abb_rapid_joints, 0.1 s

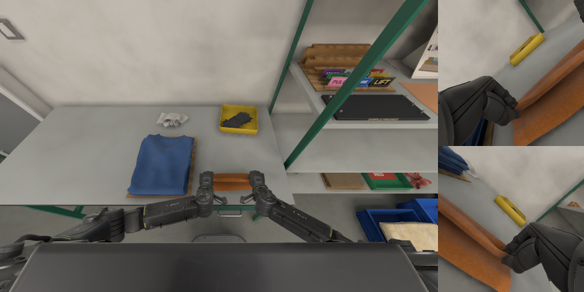R joints 0 38 -52 107 -36 -52 82, 414 -158 177, 34 0 -94, 94 -1 34, 1, tips 12 26 104, 18 38 104, 5 41 107, -11 40 103, -23 40 92. L joints 20 26 -80 100 -34 -71 91, 411 41 177, 34 0 -94, -94 1 -34, 1, tips 13 -26 105, 18 -39 105, 3 -40 106, -11 -38 102, -23 -40 92. Torso joints 840. Base. Head 0 54. Camera 125 -1 861, 58 0 -81, 0 -100 0
T_ROB_R: MoveAbsJ [-0.4,38.4,-52.3,107.1,-36.4,-51.9,82.2], vmax, fine, tool0;
T_ROB_R: g_MoveTo 1.4;
T_ROB_R: Set_thumb [12.3,25.5,104.1];
T_ROB_R: Set_index [17.8,38.2,104.1];
T_ROB_R: Set_middle [4.7,40.9,106.5];
T_ROB_R: Set_ring [-10.6,39.7,102.8];
T_ROB_R: Set_little [-23.4,40.2,91.9];
T_ROB_L: MoveAbsJ [20.2,26.5,-80.0,100.2,-34.0,-71.0,91.2], vmax, fine, tool0;
T_ROB_L: g_MoveTo 0.8;
T_ROB_L: Set_thumb [12.6,-26.1,104.7];
T_ROB_L: Set_index [18.2,-39.3,104.6];
T_ROB_L: Set_middle [3.3,-39.8,106.2];
T_ROB_L: Set_ring [-10.6,-38.3,102.0];
T_ROB_L: Set_little [-22.9,-40.1,91.8];
Set_torso [839.5];
Set_base [0.0,0.0,0.0];
Set_head [-0.1,54.5];

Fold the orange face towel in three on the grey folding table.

T_ROB_R: g_MoveTo 7.2;
T_ROB_R: Set_thumb [13.3,22.5,104.1];
T_ROB_R: Set_index [18.8,58.2,107.1];
T_ROB_R: Set_middle [2.7,56.9,106.5];
T_ROB_R: Set_ring [-11.6,59.7,102.8];
T_ROB_R: Set_little [-24.4,62.2,92.9];
T_ROB_L: g_MoveTo 7.4;
T_ROB_L: Set_thumb [12.6,-22.1,103.7];
T_ROB_L: Set_index [18.2,-57.3,105.6];
T_ROB_L: Set_middle [3.3,-59.8,107.2];
T_ROB_L: Set_ring [-11.6,-61.3,104.0];
T_ROB_L: Set_little [-24.9,-60.1,92.8];
